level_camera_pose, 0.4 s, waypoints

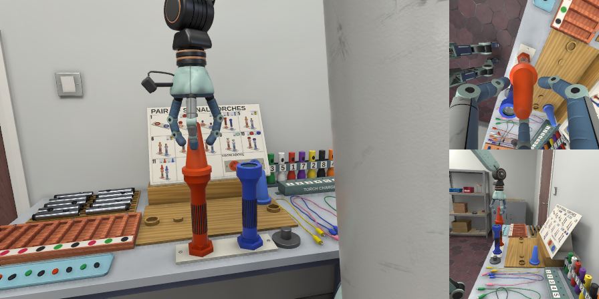R -65 89 561, 0 100 0, -3 0 100, 52, tips 0 -34 146, 29 17 147, -29 17 147. Base. Camera 351, -1 19 98, 100 3 0
R484522390500600500497500600052t500500500i500500500m500500500 B500500500

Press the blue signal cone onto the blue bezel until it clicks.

R485506392500600500497500600052i500500499
